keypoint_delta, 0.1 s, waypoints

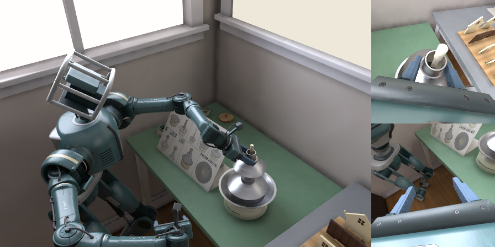R -76 922 703, -15 56 81, 98 -1 19, 85. L 235 891 982, 79 62 1, 2 0 -100, 52. Base. Camera 1167, -2 59 81, 100 3 0

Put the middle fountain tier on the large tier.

R500499500500502500500502500 L498504501501498507503497489 B500500500
